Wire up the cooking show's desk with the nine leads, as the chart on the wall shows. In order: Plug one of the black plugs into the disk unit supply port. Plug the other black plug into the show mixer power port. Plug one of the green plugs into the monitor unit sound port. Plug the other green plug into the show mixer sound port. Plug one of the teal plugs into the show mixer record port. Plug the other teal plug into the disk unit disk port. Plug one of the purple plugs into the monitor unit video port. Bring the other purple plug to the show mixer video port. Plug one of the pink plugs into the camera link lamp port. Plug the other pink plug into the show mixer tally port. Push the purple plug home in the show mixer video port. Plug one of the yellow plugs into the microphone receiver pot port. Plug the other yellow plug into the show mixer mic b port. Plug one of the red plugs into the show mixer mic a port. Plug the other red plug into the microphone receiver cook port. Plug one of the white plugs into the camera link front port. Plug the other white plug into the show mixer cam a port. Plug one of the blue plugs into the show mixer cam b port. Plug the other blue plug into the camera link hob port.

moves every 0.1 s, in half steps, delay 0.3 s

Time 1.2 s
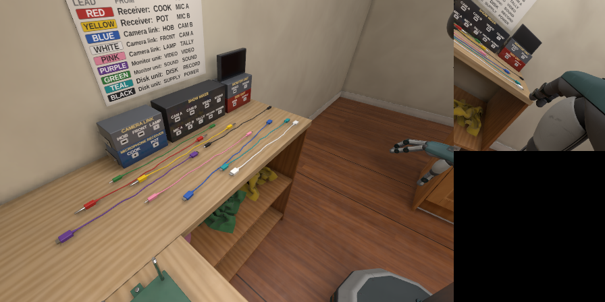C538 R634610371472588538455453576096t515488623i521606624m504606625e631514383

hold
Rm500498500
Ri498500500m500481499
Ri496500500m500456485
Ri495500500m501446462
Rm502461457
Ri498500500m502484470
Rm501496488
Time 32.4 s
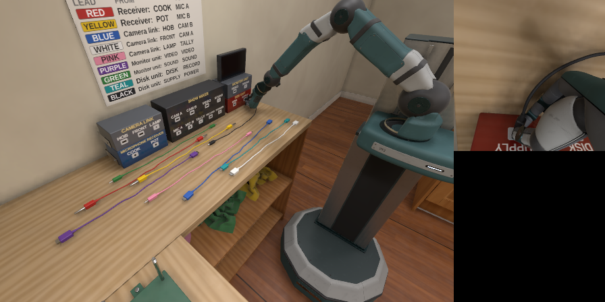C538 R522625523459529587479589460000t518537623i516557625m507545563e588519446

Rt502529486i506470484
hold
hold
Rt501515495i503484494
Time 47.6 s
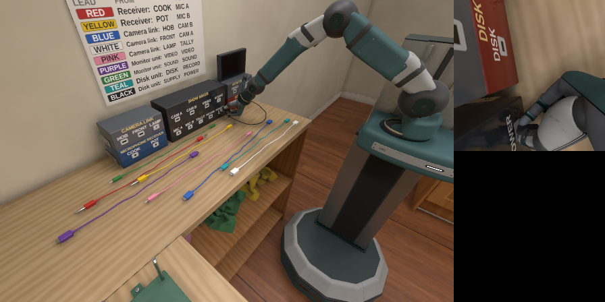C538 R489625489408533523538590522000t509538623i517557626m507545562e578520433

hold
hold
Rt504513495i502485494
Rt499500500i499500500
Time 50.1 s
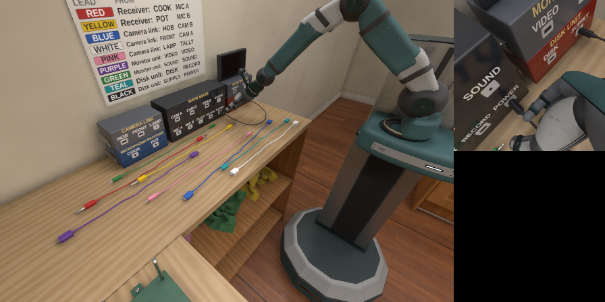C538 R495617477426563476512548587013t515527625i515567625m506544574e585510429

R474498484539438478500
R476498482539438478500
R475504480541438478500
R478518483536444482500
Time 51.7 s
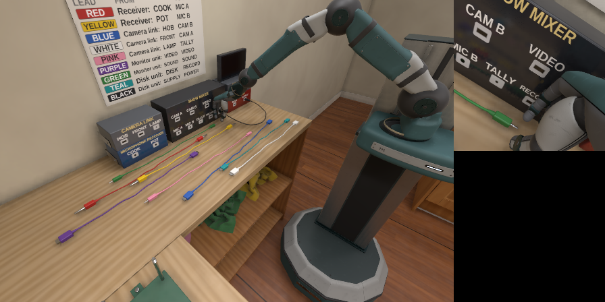C538 R484624469485598485427500569013t515527625i515567625m506544574e576518428

R493524498
hold
Rt500506500i499502501
hold
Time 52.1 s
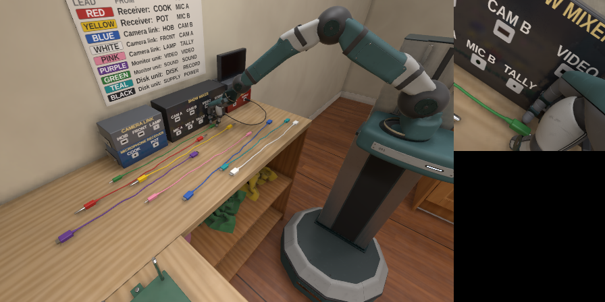C538 R478629466486598485425500566012t515527625i515564625m506544574e572524428

Rt500506500i500501500
R498500501t500505500
Rt500505500
Rt500505500
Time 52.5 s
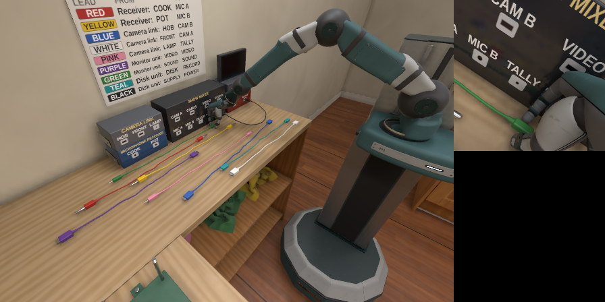C538 R478631466486598485425500566008t515531625i515565626m506544574e571525428

Rt500505500
Rt500505499
Rt500502499i500499500
Rt500502499i500498500m500500499
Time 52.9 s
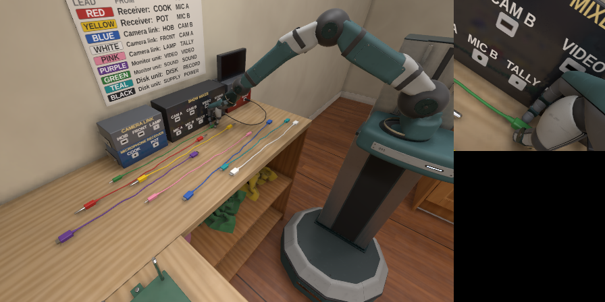C538 R478631467486598485425499566001t515537625i516563625m506544574e571525428

R497500499503494497500t500502499i500497499m500500498
R497500497508484493500m500500498
R496498495515474488500m500500498
R493498494522464485500
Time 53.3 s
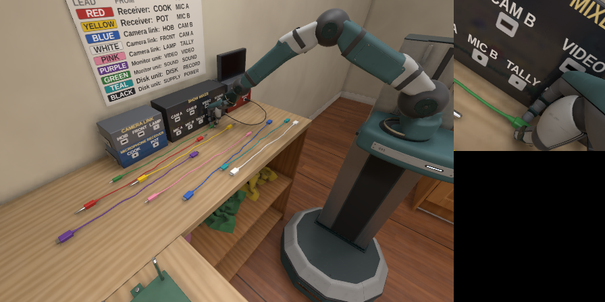C538 R478631467486598485425499566000t515539624i516564625m506544573e571525428

R494498491526458483500
R494500491528456483500
R498500490528456485500
R503500490530458488500
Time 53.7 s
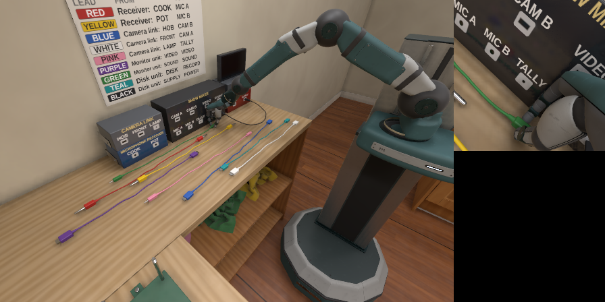C538 R478631466494600494415498552000t515539624i515563625m507544571e571526428

R503500490529458493500
R503502490533460496500
R503502492534460499500
R505500491535462501500
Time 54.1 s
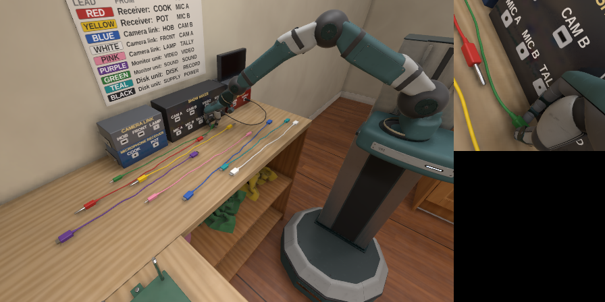C538 R478631466503599515402499522000t515539624i515563625m507544571e570526426

R505502491536464503500
R506504493538466504500
R506504493540468508500
R504504494541470512500
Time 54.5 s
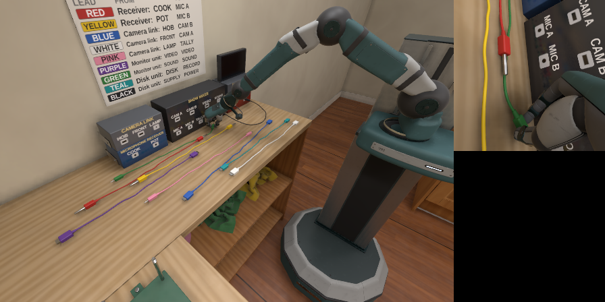C538 R479631465496592540400499492000t515539624i515563625m507544571e571524424

R505506496537476513500
R505506496530482510500
R504504499519490505500
R502502499508496503500
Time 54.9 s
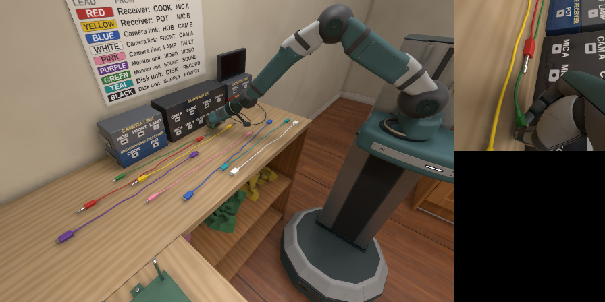C538 R479631464478576562405499468000t515539624i515563625m507544571e571523422

hold
R500500500500500500500
hold
Rt500505499i501494499
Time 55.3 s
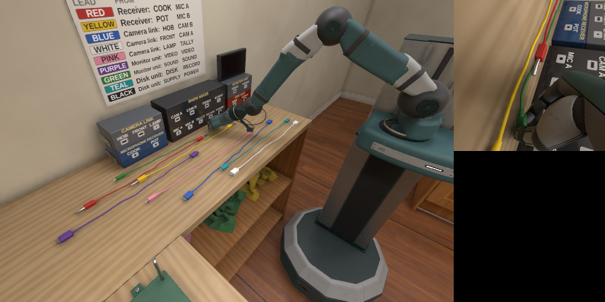C538 R479631464469564570409500459000t515539624i515563625m507544571e570524422

Rt500509498i501491498m500500498
R500492500t500512496i502488497m500500497
R501470502m500500497
R507446508503500497500i502488496m500500497
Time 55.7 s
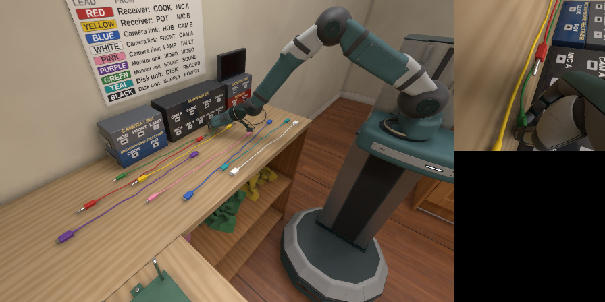C538 R479632464469564570409500459000t515539624i515563625m507544571e570524422

R524430523509498490500t501511496m500500497
R541432538512496482500m500500497
R554450554518494476500
R565472567521492470500m500501498
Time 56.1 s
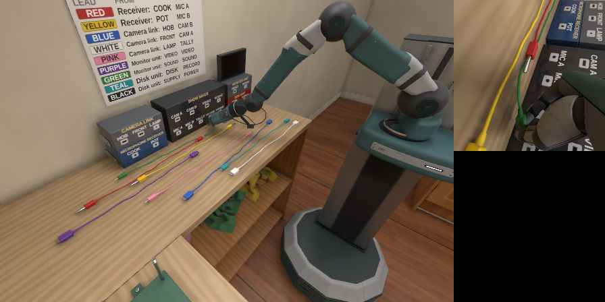C538 R480625465469564570409501459000t515540624i516562625m507544567e572519422

R570482574520492469500
R572486573517490467500
R572486575515490468500
R572486575515490468500
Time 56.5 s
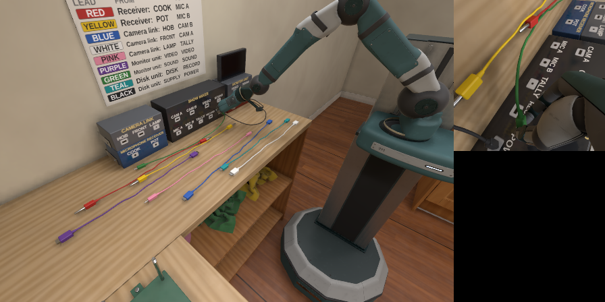C538 R491614476476559577413521456000t514540624i516562625m507544564e581510423

R572484575513488467500
R573484577511488468500
R575484576509488468500
R575486576507488469500
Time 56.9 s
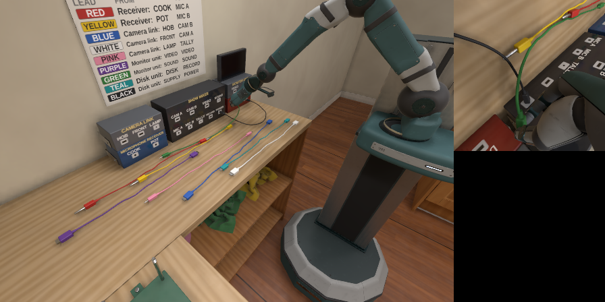C538 R506611491483554582424546454000t514540624i516562625m507545563e588506428

R570484580505488470500
R556484577502488473500
R520490563502492482500
R493498543
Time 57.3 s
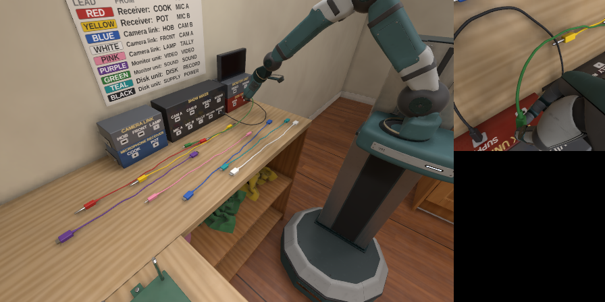C538 R522608506487552585442565451000t514540624i516562625m507545563e594504432

R490500523
R497498510500500500500
R503498501
hold
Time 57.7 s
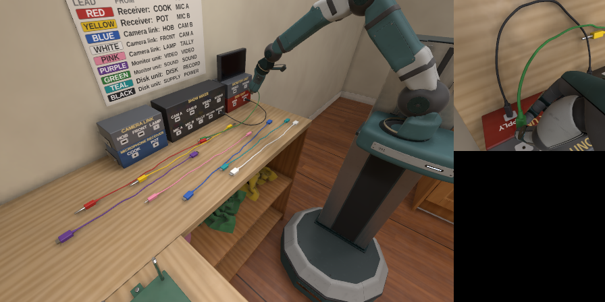C538 R527606519488552584454573449000t514540624i516562625m507545563e595507438

hold
R499500503502492495500
R496500506502484488500t503512496m500500499
R496500506503480486500
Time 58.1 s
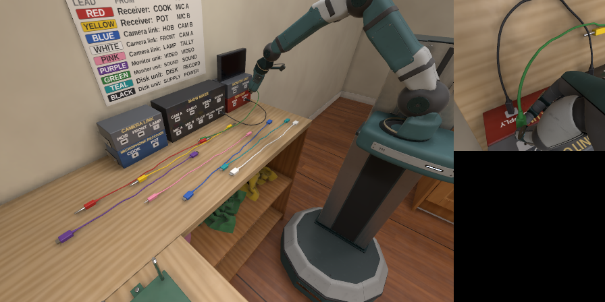C538 R527606520488552585455573449000t514540624i516562625m507545563e595508439

R496500506504480488500
R498500505502488493500
R499500503
R497500503
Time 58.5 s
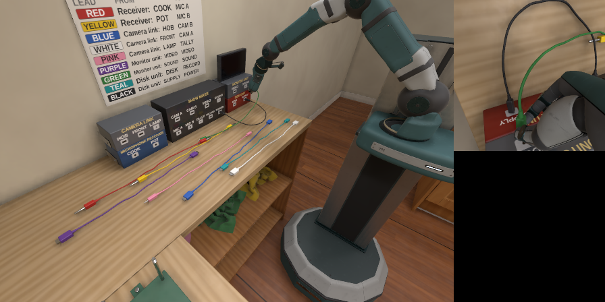C538 R526606521484552584465576446000t515540624i516562625m507545563e594509439

R497500503
R495500504502498499500
R495500504504494500500
R499502503513484499500
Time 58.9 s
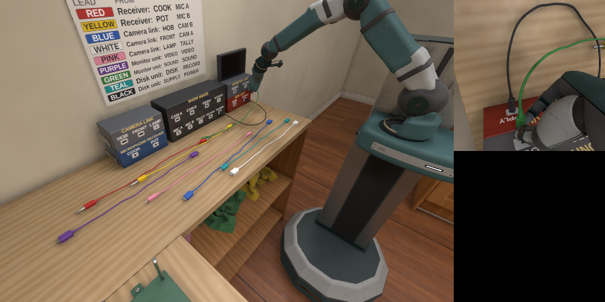C538 R525606522481552583470578445000t516540624i516562625m507545562e594510440

R501504502522474500500
R503504501528468500500
R503504501531466496500
R503504501531468496500
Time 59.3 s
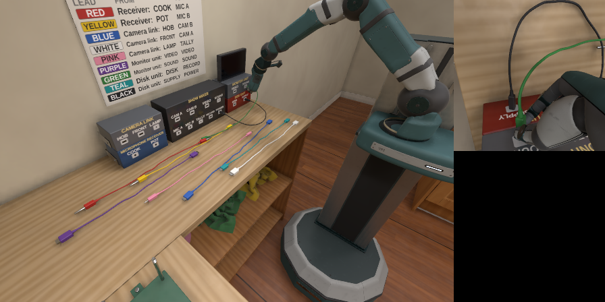C538 R524606523476548584473580447000t516540624i516562625m507545562e594510440

R501504502526474496500t499512496
R500502500516484498500
hold
hold
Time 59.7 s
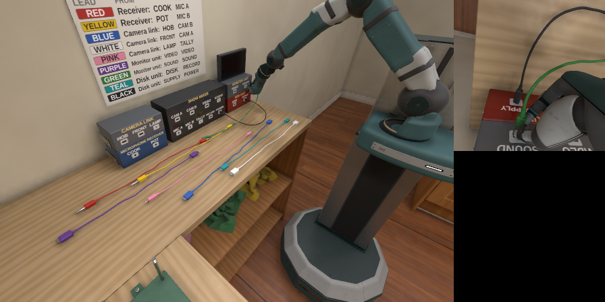C538 R524606523457530585486591461000t517540625i516562625m507545562e595508439

hold
hold
hold
R494500502t501519492i503482493m500500501
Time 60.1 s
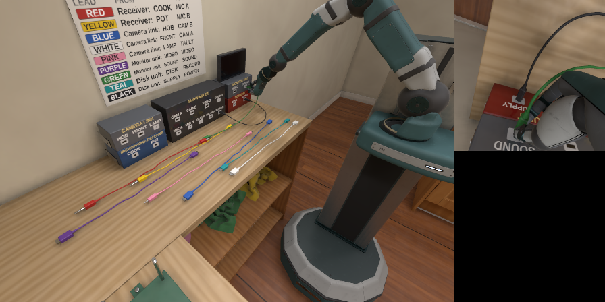C538 R524606523451525584490594467000t516540624i516562625m507545562e596507439

R491500504t502529486i505472488
R490498506t503530485i506471487
R491498510i505471486
R493498509t504530484
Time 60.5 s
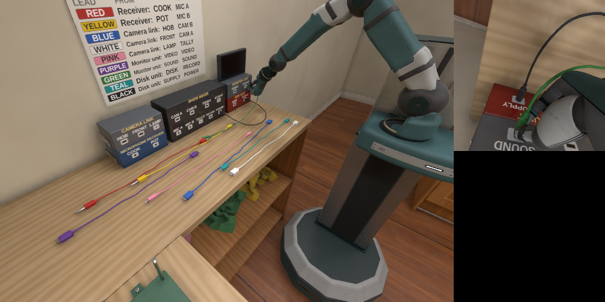C538 R524606523451525584490594466000t516540624i515561625m507545563e596507439

R492500512m500500499
R488502513
R486504514
R484504513
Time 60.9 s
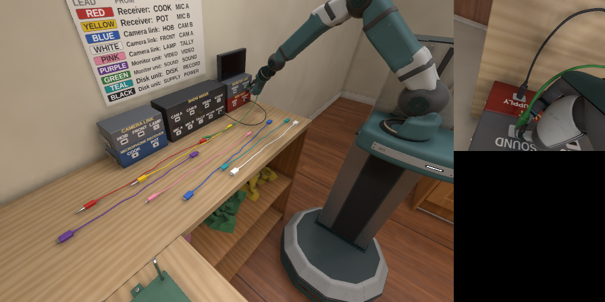C538 R523606524451525584490594466000t515542624i517562625m507545563e595508440

R482504514
R487502510
R487500510
R487498510
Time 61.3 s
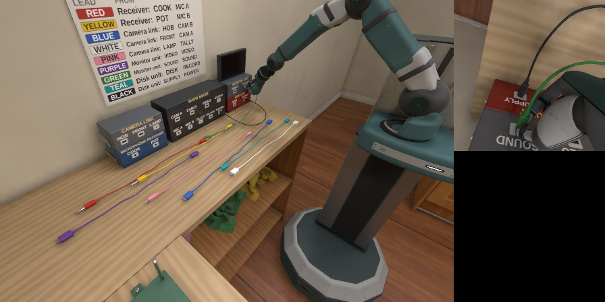C538 R522606525451525584490594466000t515542623i517562625m507545562e594509440

R491498510
R495500504
R500504500
R502504499
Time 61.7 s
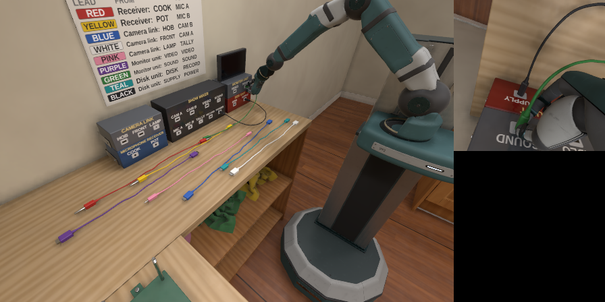C538 R521606525451525584490593466000t515543623i518563625m507545562e594509440

hold
hold
Rt504525489i503473489
Rt502511496i501488496
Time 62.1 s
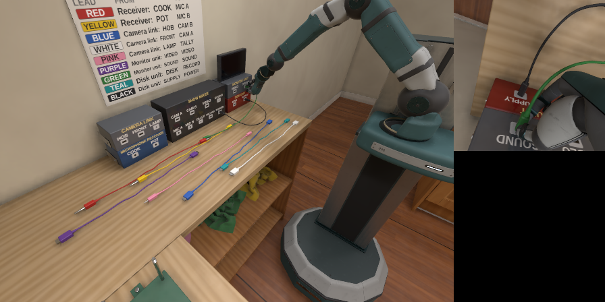C538 R522606525451524584490594466000t515543623i517563625m507545562e595509440

Rt500499500i501501500
Rt500498499i501503500
Rt500496499i501505500
hold
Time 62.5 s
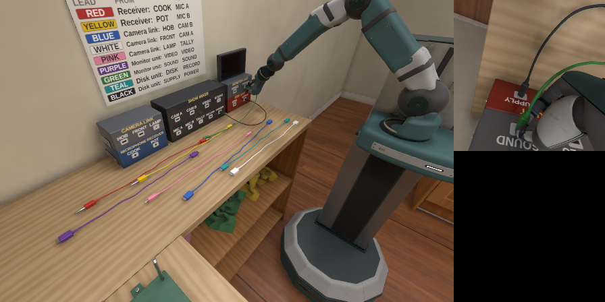C538 R522606525451524584490594466000t514541624i516563625m507545562e595509440

Ri500501500
Rt501498500i500496500m500500501
R501498497t501492501i499498500m500499505
R513492480t500491501i498500500m500499506
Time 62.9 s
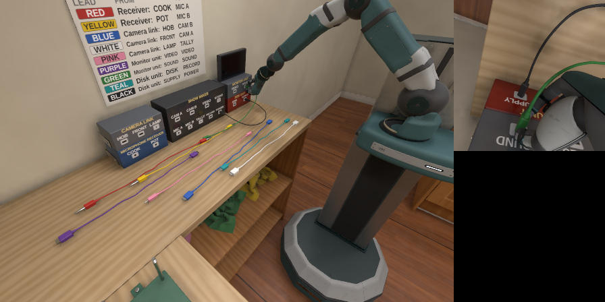C538 R522607525451525584490594466004t514537623i518568625m507545562e594509440

R529482454t500493501m499500506
R527468431493508509500m499500506
R510460421480522521500m500500505
R482468427469538531500m500499503
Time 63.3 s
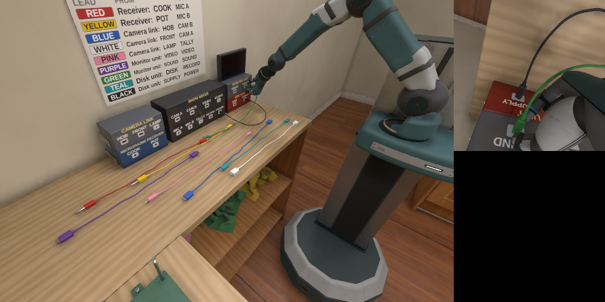C538 R524606522451525583490594466010t515530624i516566625m507544568e595508439

R458482437462548539500t500499500m500500502
R446492444456552541500
R442494445455552539500
R444494445455552539500
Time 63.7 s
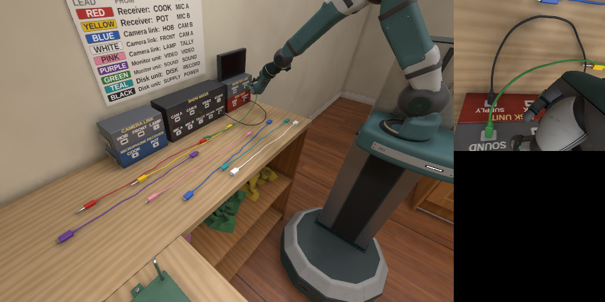C538 R524599506463531588466583456012t515528624i516566625m506543573e600499430

R445494447453552540500
R445494448453552538500
R445494448452552536500
R447496448452552536500
